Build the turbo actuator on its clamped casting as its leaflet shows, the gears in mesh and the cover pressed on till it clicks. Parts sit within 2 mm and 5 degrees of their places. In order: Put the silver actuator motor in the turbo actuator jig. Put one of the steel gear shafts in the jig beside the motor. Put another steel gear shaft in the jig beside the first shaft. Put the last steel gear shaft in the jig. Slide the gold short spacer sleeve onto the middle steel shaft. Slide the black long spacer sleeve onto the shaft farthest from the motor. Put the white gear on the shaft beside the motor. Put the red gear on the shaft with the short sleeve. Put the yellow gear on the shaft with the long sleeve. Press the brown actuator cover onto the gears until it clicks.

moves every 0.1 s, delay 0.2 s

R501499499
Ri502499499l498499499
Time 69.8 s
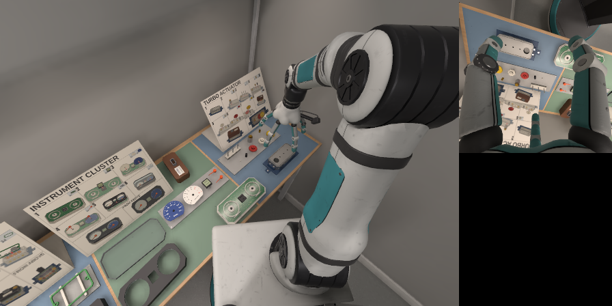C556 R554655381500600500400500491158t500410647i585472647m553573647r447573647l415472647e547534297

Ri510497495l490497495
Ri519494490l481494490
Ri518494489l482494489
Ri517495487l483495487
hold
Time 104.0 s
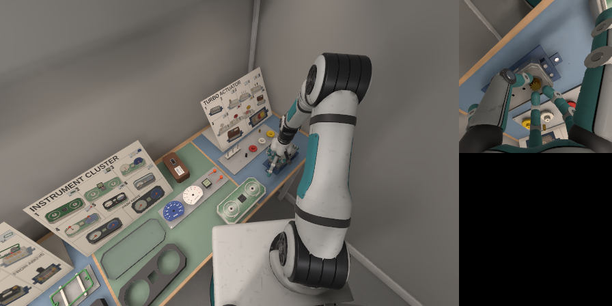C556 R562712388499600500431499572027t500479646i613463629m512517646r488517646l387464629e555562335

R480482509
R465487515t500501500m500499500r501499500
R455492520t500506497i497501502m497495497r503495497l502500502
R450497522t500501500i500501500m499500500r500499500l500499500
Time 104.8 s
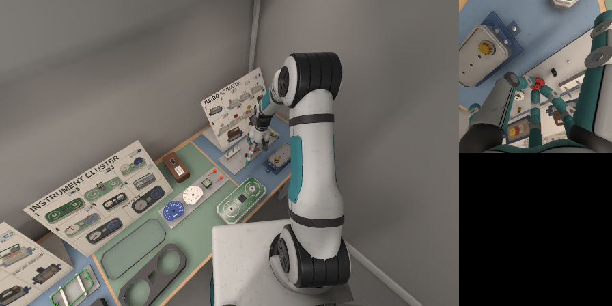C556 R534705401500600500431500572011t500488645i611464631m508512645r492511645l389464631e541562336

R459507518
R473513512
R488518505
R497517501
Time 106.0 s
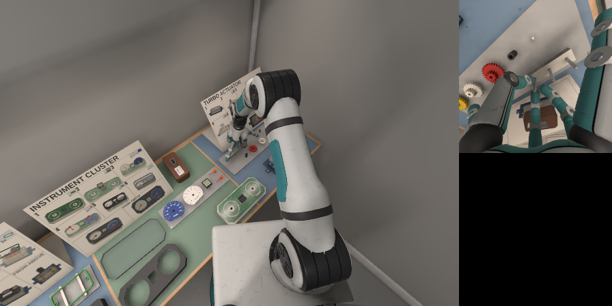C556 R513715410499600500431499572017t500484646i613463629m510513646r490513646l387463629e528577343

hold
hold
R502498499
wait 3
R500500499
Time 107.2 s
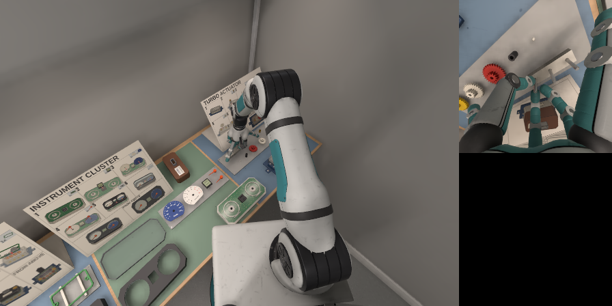C556 R513715410499600500431499572011t500488647i613463629m509512646r492511647l387463629e528577343

Rt500507496i499501501m496495497r504495496l502501501
Rt500501500i501500500m499499500r501499500l500500499
R501496499t500501500m499499500r501499500l499500500
R501493499t500506497i497501503m497496497r504495497l501500501
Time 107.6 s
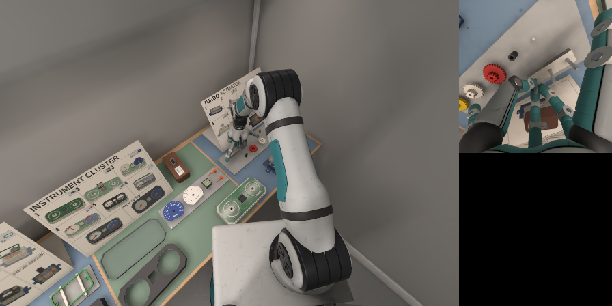C556 R513715410499600500431499572004t500491646i613464629m507509646r494508646l389464630e528577343

R501488499t500512492i494502505m493491493r507490493l503501503
R502482499t500511493i493502506r506492494l506502505
R507474497t500509495i493502506m495493496l506502505
R515470495t500508495i496501503r506494495l506502505
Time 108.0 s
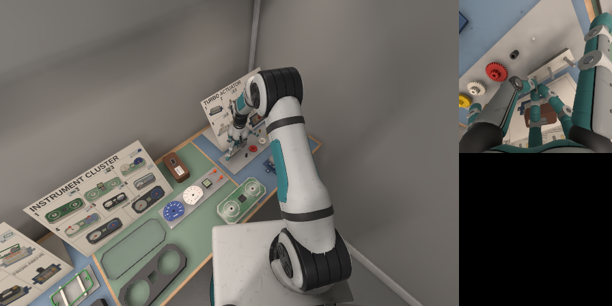C556 R513711410499600500431499572001t500493645i606466635m506508645r494506646l391465632e529573341

R529472491i497501502m495493495l506502505
R542477487t500508495r505494496l506502504
R549485484t500507496i497501502m495494496r504495496l506502504
R550492484i496501502l507502504
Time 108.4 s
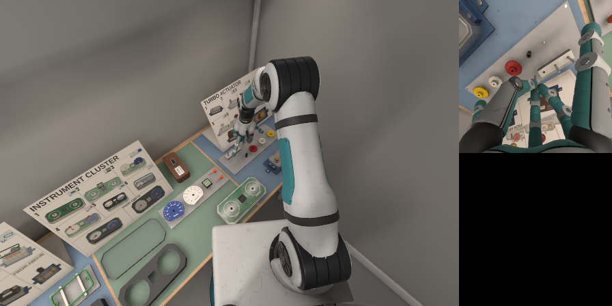C556 R524699407499600501431499572002t500492645i601467639m506508646r495507646l398467638e535563336

R550496484499500499500i496501502l507502504
R551498484t500506496i496501502r504495497l507502504
R551499484i495502503m496495496l506502503
R550501483i495502503r504496497l505502503
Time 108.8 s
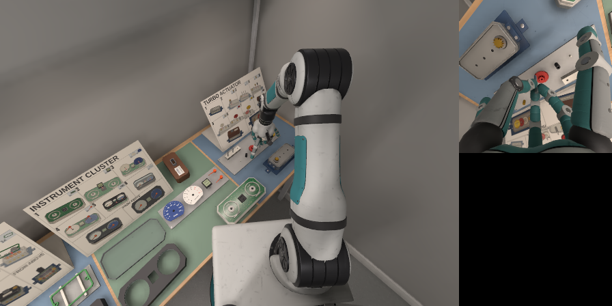C556 R546697400500600500431500572002t500492645i596469642m506508646r494507646l406469643e546558332

R545504485
R538507488t500507496m496494496r505495496
R523510492t500508496m495493496r505494496l501500500
R510511496t500509495m495493495r506494495
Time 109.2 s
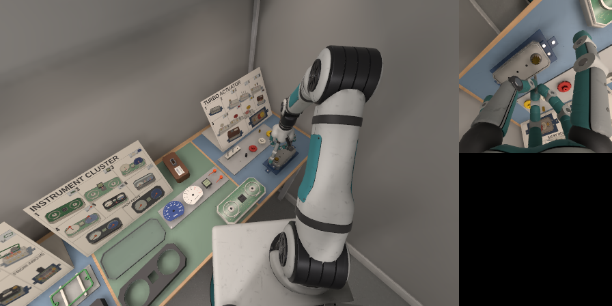C556 R563699395499600500431500572002t500492645i592470644m506508646r494507646l410471645e553557331

Ri499500500
R500501499t500507496m495494496r505495496
Rt500506496i499500500m496495496r504496497
Ri499501500
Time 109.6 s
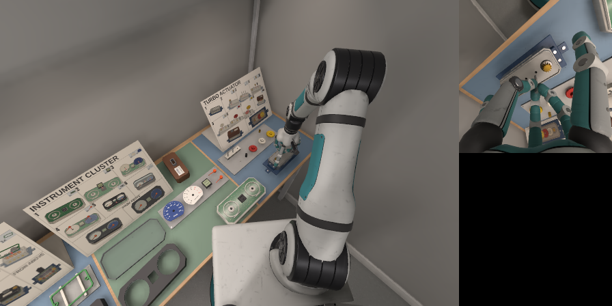C556 R567702393500600500431500572002t500492645i590471645m506508646r495506646l411471645e557559332

Rt500505497m496495497
Rt500506497
Rt500508496m495494496r505495496
R500500499
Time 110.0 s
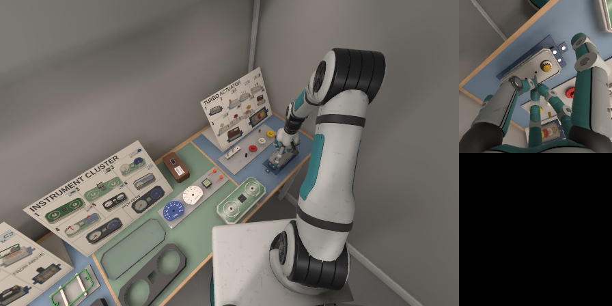C556 R567702393500600500431500572002t500492645i589471645m506508646r495506646l411471645e557559332

Rt500506496m496495496r504496497
Rt500505497m496496497r503497498
Rt500504497m497496497r503498498
R500499499
